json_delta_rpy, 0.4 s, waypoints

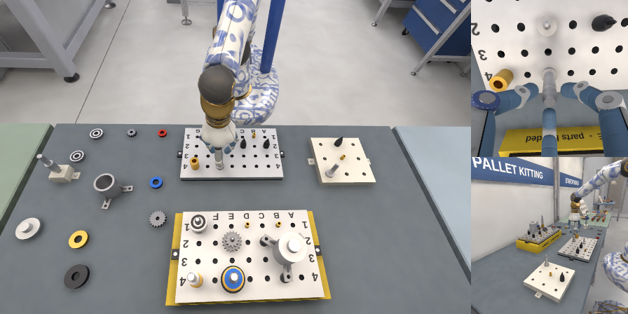R 459 -55 966, 0 1 -100, 54 84 1, 31, tips 0 -24 146, 20 12 147, -20 12 147. Base. Camera 820 -50 1525, -53 6 -85, 3 100 5

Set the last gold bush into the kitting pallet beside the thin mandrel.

{"arm": {"position": {"x": -4.8, "y": 58.5, "z": 28.9}, "rotation": {"roll": 0.0, "pitch": 0.2, "yaw": 0.0}, "thumb": {"thumb_x": 0.0, "thumb_y": -0.1, "thumb_z": 0.0}, "index": {"index_x": -0.1, "index_y": 0.0, "index_z": 0.0}, "middle": {"middle_x": -0.2, "middle_y": 0.2, "middle_z": -0.7}}}
